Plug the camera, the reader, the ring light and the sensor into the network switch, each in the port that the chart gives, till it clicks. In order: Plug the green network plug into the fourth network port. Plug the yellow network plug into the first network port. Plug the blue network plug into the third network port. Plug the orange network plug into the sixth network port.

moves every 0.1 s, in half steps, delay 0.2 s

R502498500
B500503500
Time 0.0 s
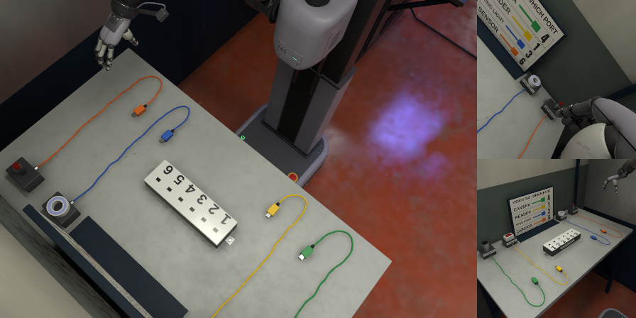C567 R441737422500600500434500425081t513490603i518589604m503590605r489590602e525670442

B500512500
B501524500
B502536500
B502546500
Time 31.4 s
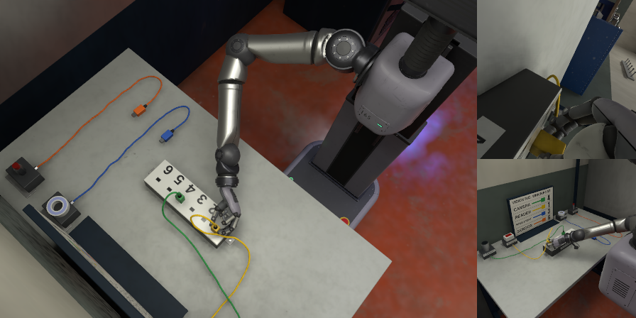C567 R504803328442545432576498434016t509525604i520553605m506554605r492536546e519753439

R500498496
R500500496t505518494i498492497m499492497r500499502
R502500498t504502499i499503499m499503499r500499504
R502498500t503492500i500510500m500510500r500498508
R508494506t504490500i500511500m499510500r500499507
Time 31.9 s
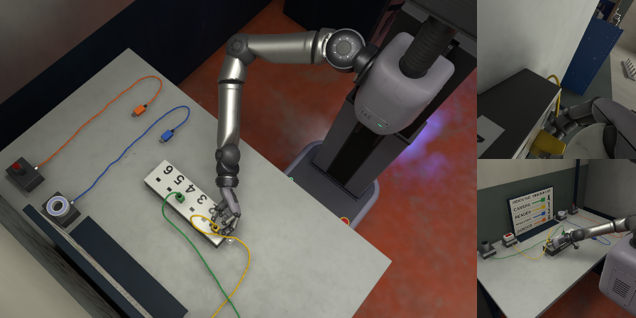C567 R504803328442544432576499434018t509524604i520554605m506555605r492535548e519753439

R517488517t502490500m499508500
R536476540t501495500i500503500m499503500
R550466559502498502500t500499500
R548466557508494504500
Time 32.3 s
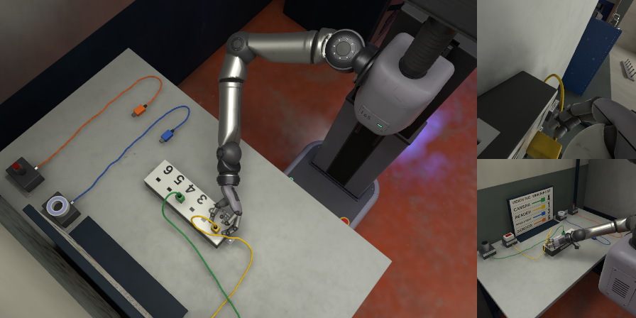C567 R508801332442545432576498435038t513514604i520565605m505565605r492534555e520752443

R533472544511490509500
R520480531515488511500
R514484527517488511500
R512486529517488509500
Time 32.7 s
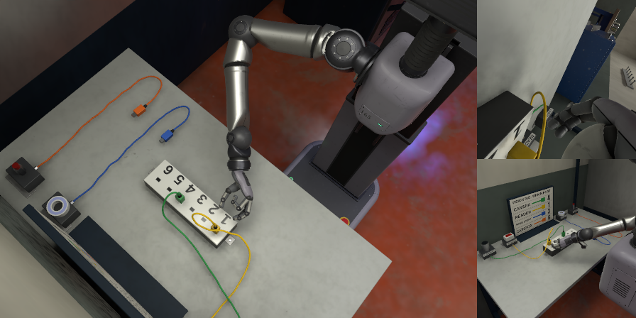C567 R513797339443546432579505438038t513514604i520565605m505565605r492534555e521745450

R512486529517488509500
R512484529517488511500
R515486523517484511500
R505488522519484511500
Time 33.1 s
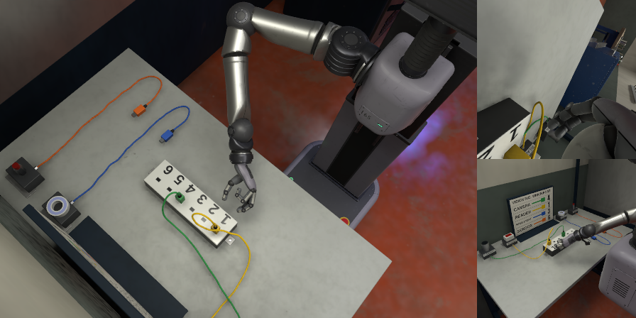C567 R515794344445549432582516445038t513514604i520565605m505565605r492534555e519732450

R494490524519482511500e502376444
R484490527519484513500e510370435
R480488529519484513500e518382431
R482488527517482513500
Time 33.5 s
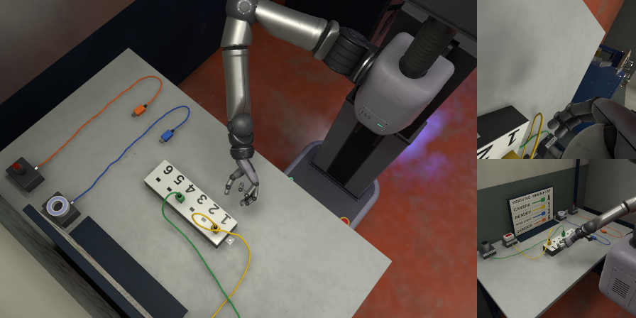C567 R515792348450553432586528458038t513514604i520565605m505565605r492534555e519714443

R486488525517482513500
R490490523519480513500
R480490533525468520500e541422424
R461486552536446528500e559414388
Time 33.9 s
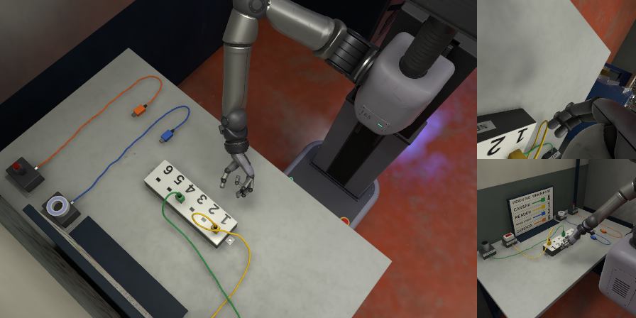C567 R513791352453556432588537469038t513514604i520565605m505565605r492534555e524698432

R442484566544424539500e566424376
R429484576547408545500e557450385
R425490577545400549500e538480414
R421496579543398553500e522496441
